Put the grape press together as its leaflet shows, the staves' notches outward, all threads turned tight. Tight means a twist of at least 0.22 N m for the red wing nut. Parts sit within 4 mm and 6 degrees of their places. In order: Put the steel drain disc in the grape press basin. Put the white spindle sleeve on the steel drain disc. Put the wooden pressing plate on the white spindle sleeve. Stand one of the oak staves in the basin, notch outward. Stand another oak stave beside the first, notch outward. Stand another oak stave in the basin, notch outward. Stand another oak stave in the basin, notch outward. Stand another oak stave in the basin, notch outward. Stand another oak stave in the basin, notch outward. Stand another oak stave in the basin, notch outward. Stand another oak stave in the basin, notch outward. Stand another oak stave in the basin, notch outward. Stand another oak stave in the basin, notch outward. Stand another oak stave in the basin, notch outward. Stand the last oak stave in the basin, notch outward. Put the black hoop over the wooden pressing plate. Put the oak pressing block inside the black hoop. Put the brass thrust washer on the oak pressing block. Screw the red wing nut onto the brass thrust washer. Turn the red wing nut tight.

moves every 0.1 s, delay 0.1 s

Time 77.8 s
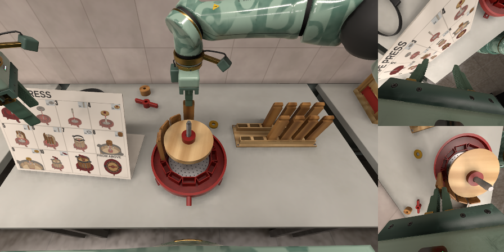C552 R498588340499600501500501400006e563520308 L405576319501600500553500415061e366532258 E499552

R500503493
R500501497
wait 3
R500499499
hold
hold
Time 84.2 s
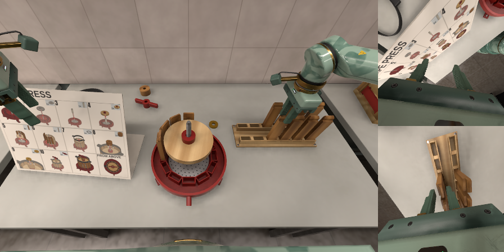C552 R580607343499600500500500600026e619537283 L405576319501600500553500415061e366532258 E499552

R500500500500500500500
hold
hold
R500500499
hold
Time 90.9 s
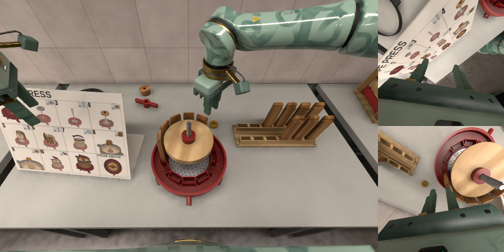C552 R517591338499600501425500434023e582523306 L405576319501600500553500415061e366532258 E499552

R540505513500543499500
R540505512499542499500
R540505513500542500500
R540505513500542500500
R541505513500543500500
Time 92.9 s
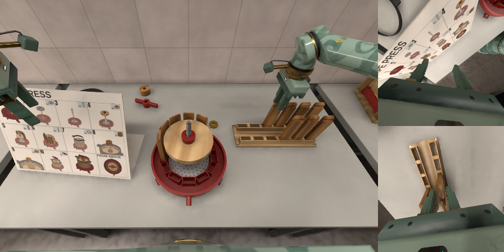C552 R579608359499600500501500600026e608539293 L405576319501600500553500415061e366532258 E499552

hold
hold
hold
hold
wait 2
R500492500
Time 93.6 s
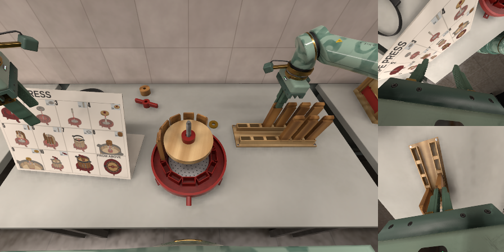C552 R579608359499600500501500600006e608539293 L405576319501600500553500415061e366532258 E499552

R499482499500499500500
R496471498500496500500
R491465495500491500500
R479471489500478500500
R467483483500466500500
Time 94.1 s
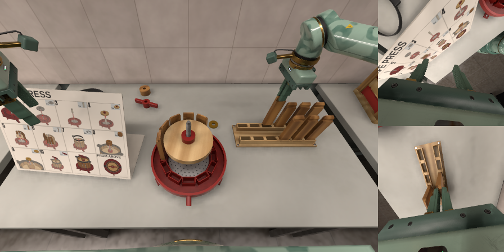C552 R577597358499600500494500600006e609534292 L405576319501600500553500415061e366532258 E499552

R461490480499460500500e494488504
R460493480499459500500e491488506
R459494480499458500500
R460494480500459500500
R460494480500459500500
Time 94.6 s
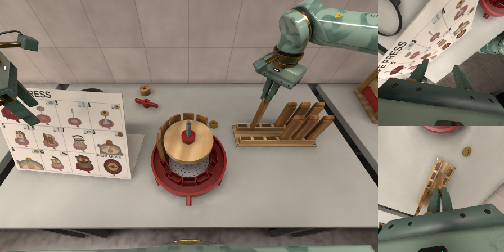C552 R558591348500600499430500571006e606527294 L405576319501600500553500415061e366532258 E499552

R459494480500458501500
R460494480499458501500
R461494480499459500500
R460494480500459500500
R462494481500461500500
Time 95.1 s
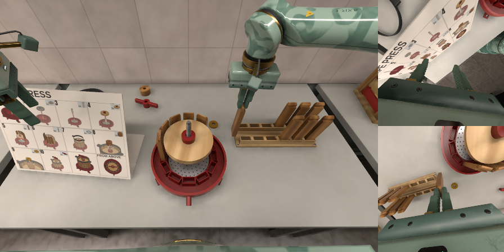C552 R536588338500600500400500501006e597523299 L405576319501600500553500415061e366532258 E499552

R468495484500467500500
R475497487500475501500
R481501490500486501500
R486504492
R489505493
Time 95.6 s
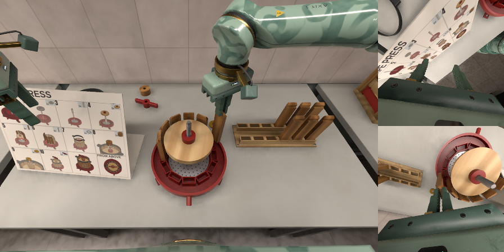C552 R520586330500600500413500450006e587520303 L405576319501600500553500415061e366532259 E499552

R491504494
R494502496
R498501498
hold
hold
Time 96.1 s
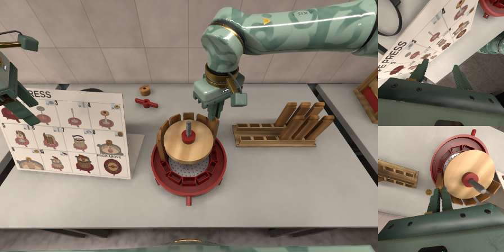C552 R516588327500600500413500450006e584522305 L405576319501600500553500415061e366532258 E499552

hold
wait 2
R500501500
R500503500
R500505500
R500505500
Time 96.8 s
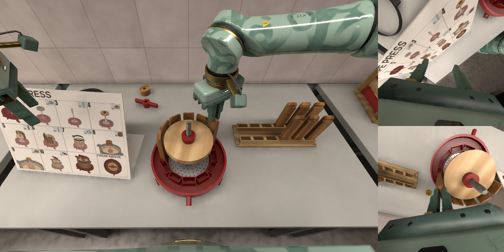C552 R516590327500600500413500450006e584522305 L405576319501600500553500415061e366532258 E499552

R500505500
R500505500
R500505499
R500505499500500500500
R500505499
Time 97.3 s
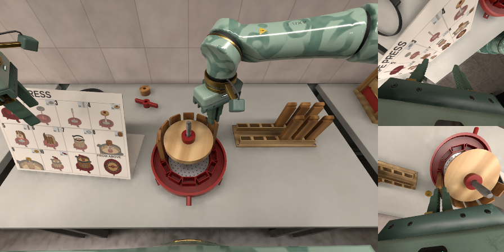C552 R516593328500600500413500450006e584524305 L405576319501600500553500415061e366532258 E499552

R500505500
R500505500
R500506499
R500506499
R500505499
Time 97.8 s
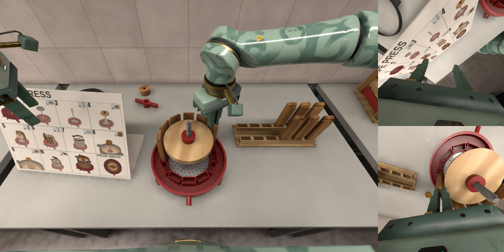C552 R516596328501600500413501450006e584526306 L405576319501600500553500415061e366532258 E499552

R500503500
hold
R500500499
hold
hold
